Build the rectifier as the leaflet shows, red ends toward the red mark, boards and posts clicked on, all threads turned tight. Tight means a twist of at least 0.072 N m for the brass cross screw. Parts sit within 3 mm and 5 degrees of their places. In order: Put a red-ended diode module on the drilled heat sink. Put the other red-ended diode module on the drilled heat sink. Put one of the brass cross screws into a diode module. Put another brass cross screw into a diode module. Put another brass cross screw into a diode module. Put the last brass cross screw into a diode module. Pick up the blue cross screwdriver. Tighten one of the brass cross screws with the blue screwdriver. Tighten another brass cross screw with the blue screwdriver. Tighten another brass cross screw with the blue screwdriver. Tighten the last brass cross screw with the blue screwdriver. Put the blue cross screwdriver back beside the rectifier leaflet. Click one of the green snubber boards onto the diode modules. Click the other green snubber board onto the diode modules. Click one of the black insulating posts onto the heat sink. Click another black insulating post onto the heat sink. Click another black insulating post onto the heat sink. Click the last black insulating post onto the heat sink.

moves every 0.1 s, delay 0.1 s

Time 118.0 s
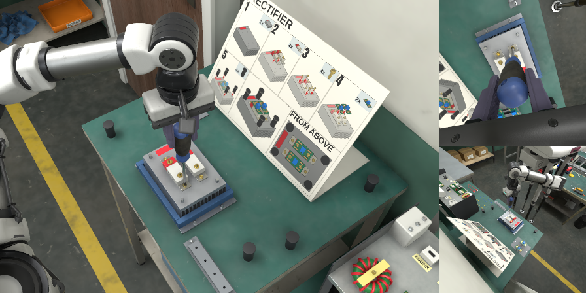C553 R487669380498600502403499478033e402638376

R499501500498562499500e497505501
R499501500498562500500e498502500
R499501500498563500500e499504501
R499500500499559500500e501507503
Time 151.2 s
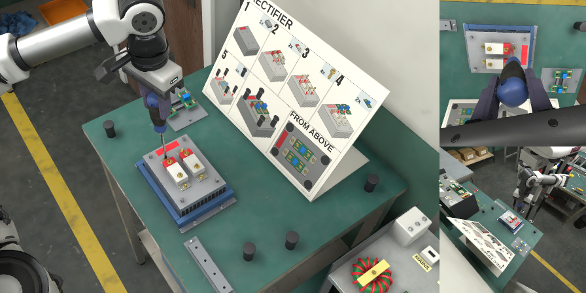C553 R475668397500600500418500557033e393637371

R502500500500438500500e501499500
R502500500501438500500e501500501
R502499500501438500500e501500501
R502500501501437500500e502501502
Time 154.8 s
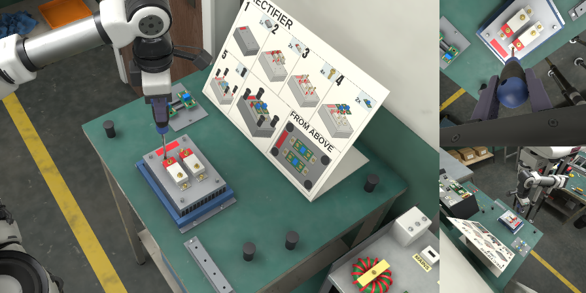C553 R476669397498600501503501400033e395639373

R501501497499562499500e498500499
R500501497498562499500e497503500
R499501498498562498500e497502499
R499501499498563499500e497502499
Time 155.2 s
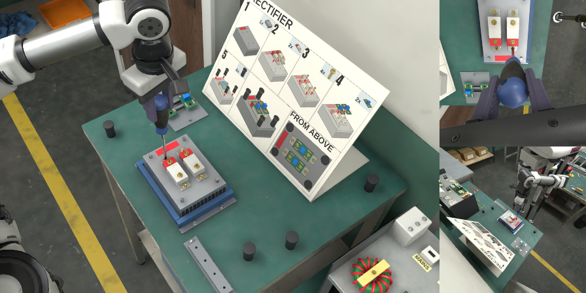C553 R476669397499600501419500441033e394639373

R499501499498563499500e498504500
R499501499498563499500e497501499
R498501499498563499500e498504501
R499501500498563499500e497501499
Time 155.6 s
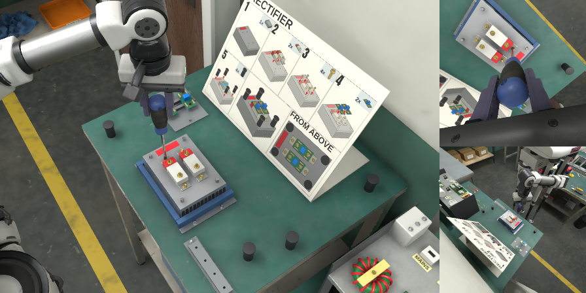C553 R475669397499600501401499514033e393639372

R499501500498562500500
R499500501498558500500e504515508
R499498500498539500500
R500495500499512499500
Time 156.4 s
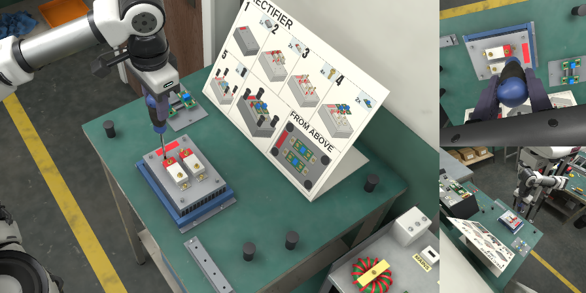C553 R475668396500600500432500573033e394640373

R502500499501438500500e500494497
R502500500500438500500e502501502
R502500501500437500500e502502502
R502500501500437500500e502501502
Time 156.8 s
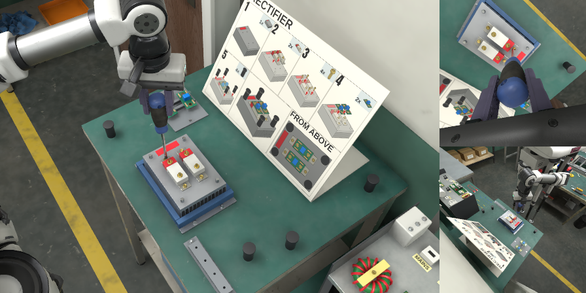C553 R476668396500600500400500496033e393636371

R502500501501438501500e502499501
R501500501501438500500e502499501
R501500502501437500500e501499500
R501499502501437500500e501499500
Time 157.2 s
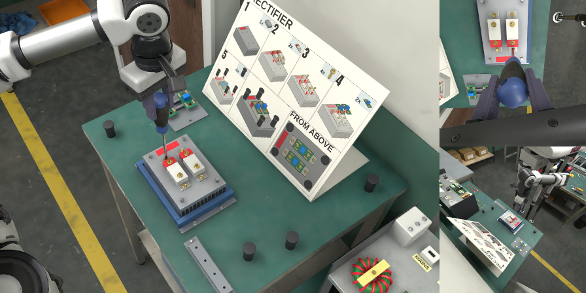C553 R476668397500600500448500415033e394636371

R500499502500438500500e502499500
R500500502500438500500e501500500
R499500502501437500500e500500500
R499500502501437500500e500500500
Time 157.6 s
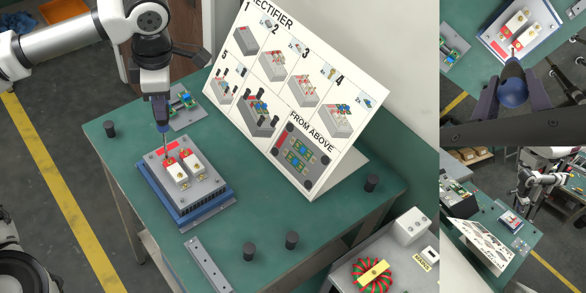C553 R476668398500600500531500405033e394636371

R498500502501437500500e500502501
R498500502500438500500e500500500
R498499501500438500500e500501501
R498499500500437500500e499499499
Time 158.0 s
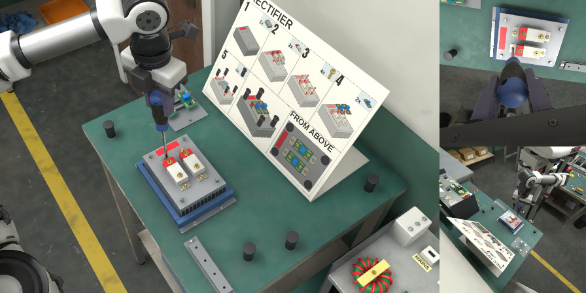C553 R476668398500600500588500453033e394636371

R498500499501437501500e499501500
R498501499501442501500e499502500
R499503500500462500500
R499506500500484500500
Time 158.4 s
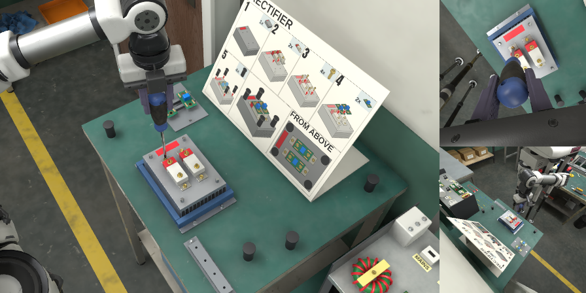C553 R475668398499600501593500536033e393636371

R500504500500497500500
hold
R500501500
hold
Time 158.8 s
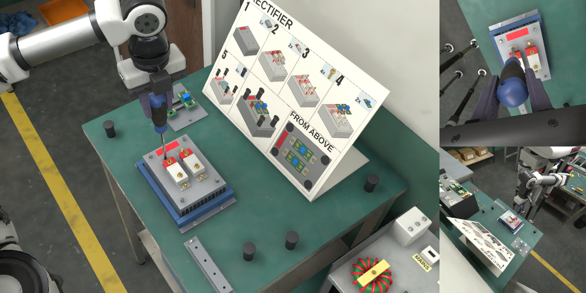C553 R475669398499600500587500549033e393637371

R500501500
R501501500500513500500
R502501501499536500500e503510506
R502501501499554500500e503508505
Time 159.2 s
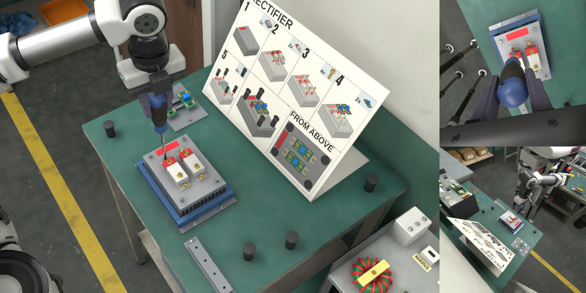C553 R475669398500600500590500544033e393637371

R503501500499562499500e502506504
R503501499499563499500e501505503
R503501499499563499500e500500500
R503501499499563499500e500502501
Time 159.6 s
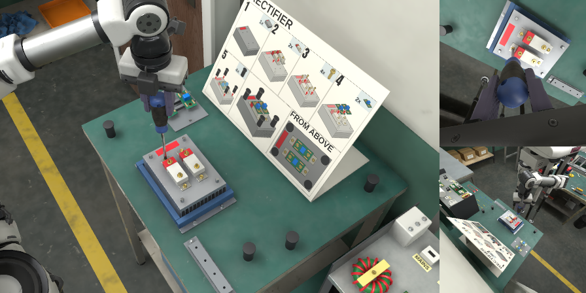C553 R476669398499600500594501466033e394640373

R502501498499563499500e499499499
R502501498499563499500e500502501
R501501498499562498500e498500499
R501501498498563499500e499505502
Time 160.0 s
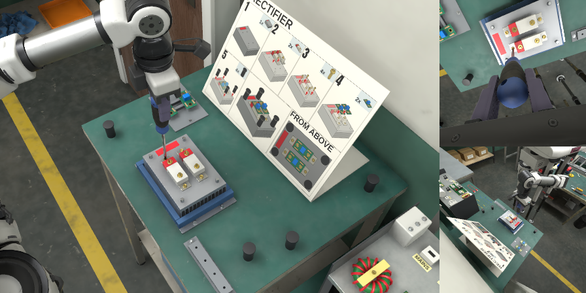C553 R476669397498600501524501403033e395639373

R501501497498563499500e498503500
R501501497498563499500e498502500
R500501497498562498500e497503500
R499501498498562499500e496502499
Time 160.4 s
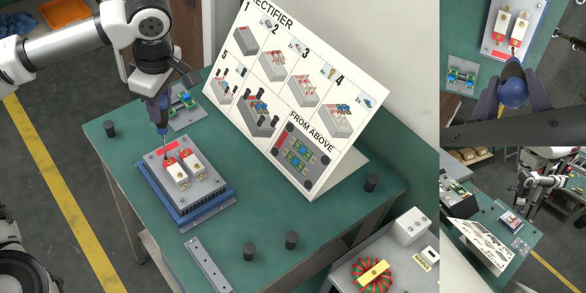C553 R476669397498600501442500419033e394639373

R499501498498562499500e497505500
R499501499498563499500e498501499
R499501499498563499500e498503500
R498501499498563499500e497502499
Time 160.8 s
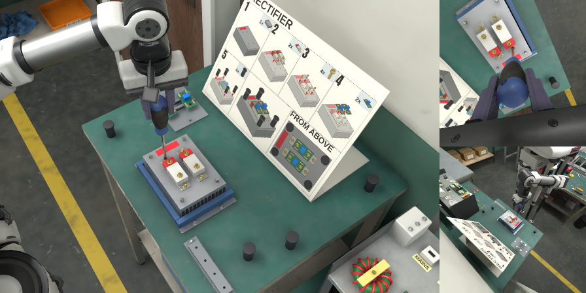C553 R475669396499600501400499492033e393639372

R498501500498562499500e497499498
R499501500498562500500e499503501
R499501501498563500500
R499499501498550500500
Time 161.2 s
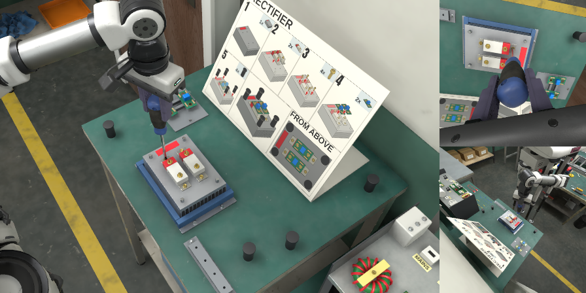C553 R475669397499600502429498571033e393641373

R499496500498527500500
R500494499499495500500
R501495498500465500500e497483492
R501499499500445500500e495475487
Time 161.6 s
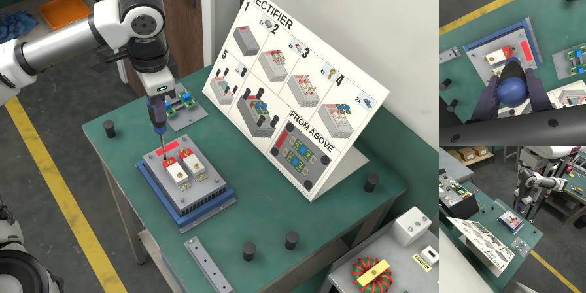C553 R475668397499600500453500588033e394644375

R501500499500438500500e496479488
R502500499501437500500e499489494
R502499500501437500500e501497499
R503499500501438500500e501500501
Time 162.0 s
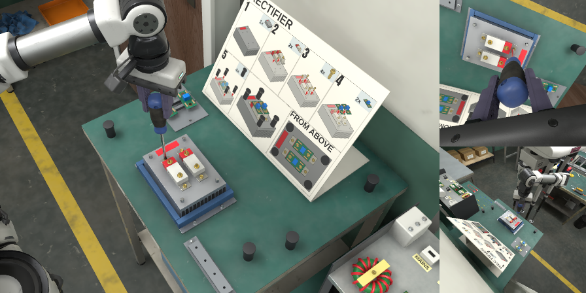C553 R475668396499600500404499527033e393636370

R502500500500438500500e502502502
R502500501500438500500e502501502
R502500502500437500500e502500501
R502500502501437500500e502500501
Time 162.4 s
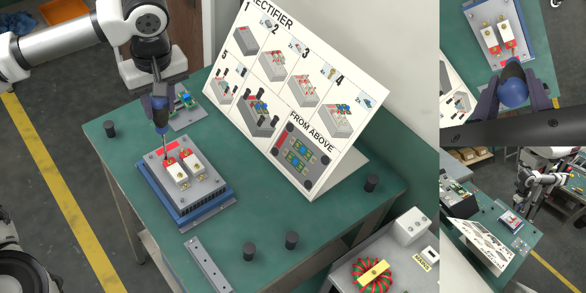C553 R476668396500600500417500445033e394636371

R501500501501438500500e501501501
R500499502501438500500e501500501
R500500502501437500500e501499500
R500500503500437500500e501499500
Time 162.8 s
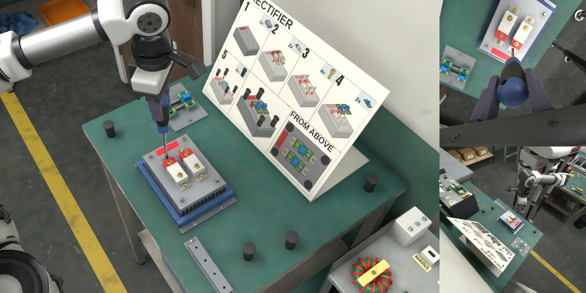C553 R477668397500600500488500401033e394636371

R499500502500438500500e500500500
R498499502500438500500e500500500
R498500501501437501500e499501500
R498500501501437501500e499500499
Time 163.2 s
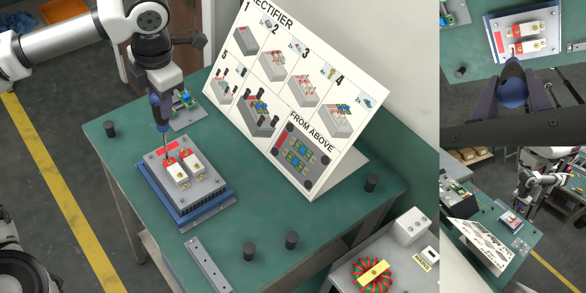C553 R476668398500600500568500427033e394636371

R498500501501438500500e499500499
R498500501500438500500e498499498
R498499500500437500500e498500499
R498501499500450501500e499503501
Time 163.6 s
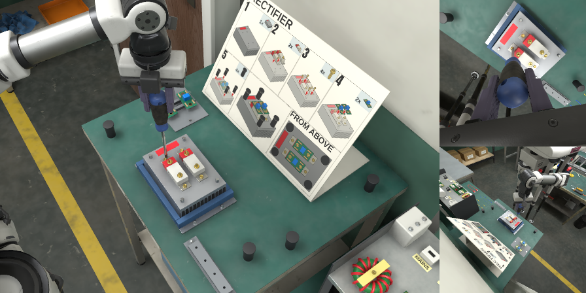C553 R475668398500600500600500505033e394636371

R499505499501473500500
R500506500500492500500
hold
hold
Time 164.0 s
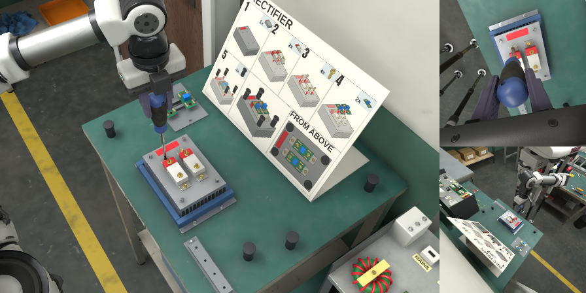C553 R475669398500600500587500549033e393637371

hold
R501501500500524500500
R502501500500549500500e502508505
R503501500499562499500e503508505
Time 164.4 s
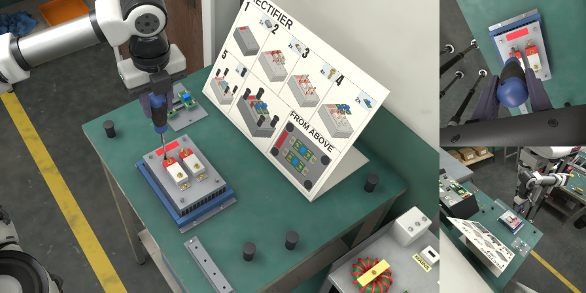C553 R475669398499600500592500540033e393638372

R503501500499563499500e501501501
R503501499499563499500e501505503
R503501499499563499500e500501501
R502501498499562499500e499502500
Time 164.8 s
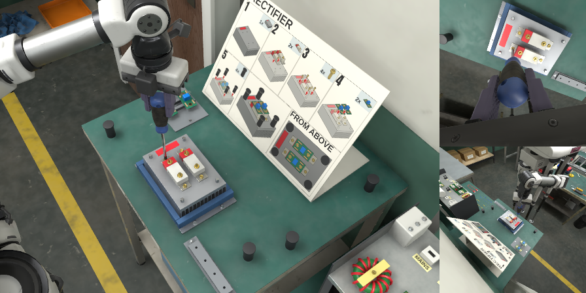C553 R476669398499600500590501456033e395639373

R502501498499562499500e499502500
R502501498499562499500e498500499
R501501498498563499500e499503501
R500501497498563498500e496500498
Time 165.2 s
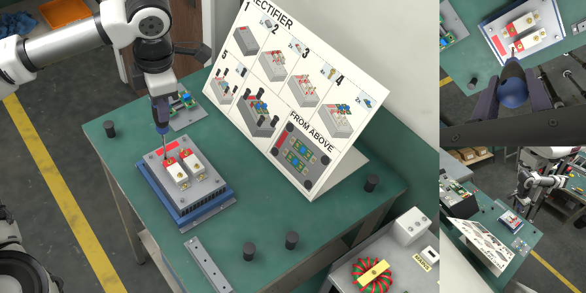C553 R476669397498600501525501403033e395639373

R500501497498563498500e497504500
R500501497498562499500e497501499
R500501498498562499500e498501499
R499501498498563499500e497503500
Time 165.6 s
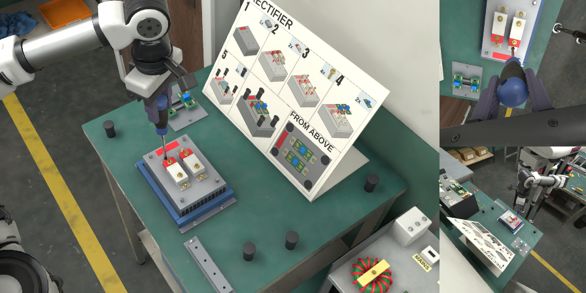C553 R476670397499600501434500425033e394639372

R498501498498563499500e497502499
R498501499498563499500e497505501
R498501499498562500500e497502499
R499501500498562500500e498502500
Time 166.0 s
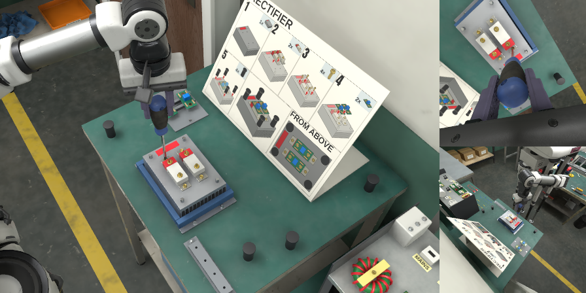C553 R475670396499600502400499503033e393639372

R498501500498563500500e499502500
R499501501498563500500
R499501501498559500500e503519509
R499498501498538500500
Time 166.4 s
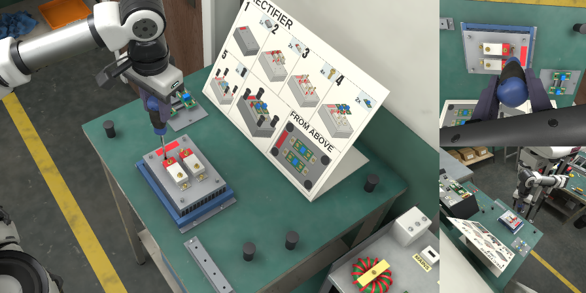C553 R475670397500600502430499571033e393641373

R500495500498512500500
R500495499499479500500
R501497498500454500500
R501499499501440500500e494475486
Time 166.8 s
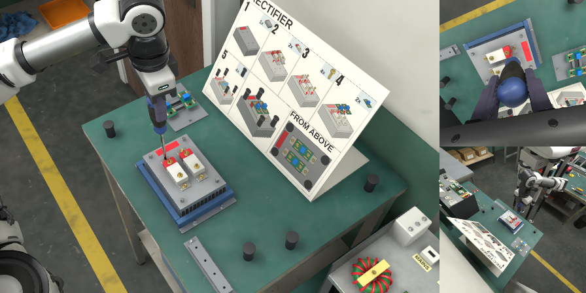C553 R475668397499600500447500585033e394643374

R501499499501437500500e497479489
R501499499501437500500e499492496
R503500499500438500500e501501501
R503500500500438500500e502501502
